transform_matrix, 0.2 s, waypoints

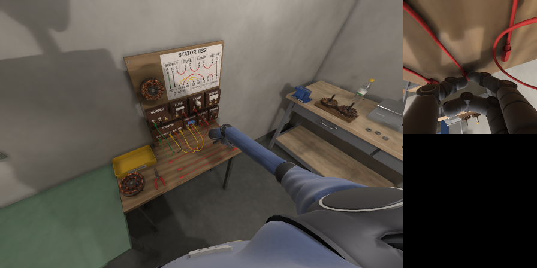R 807 -529 25, 16 -69 -71, 96 -7 29, 0, tips 0 -16 172, 15 5 172, -15 -25 120. Base. Head -20 45. Camera 133 -35 931, 66 -23 -72, -34 -94 0
matrix: 0.249 0.956 0.158 0.807 0.720 -0.073 -0.690 -0.529 -0.648 0.285 -0.706 0.025; gripper: 0.000; thumb: 0.000 -0.016 0.172; index: 0.015 0.005 0.172; middle: -0.015 -0.025 0.120
base: 0.000 0.000 0.000
head: -0.342 0.792

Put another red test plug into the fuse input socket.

matrix: 0.249 0.956 0.158 0.807 0.720 -0.073 -0.691 -0.529 -0.648 0.285 -0.706 0.025; gripper: 0.001; thumb: 0.000 -0.003 0.165; index: 0.015 -0.013 0.162
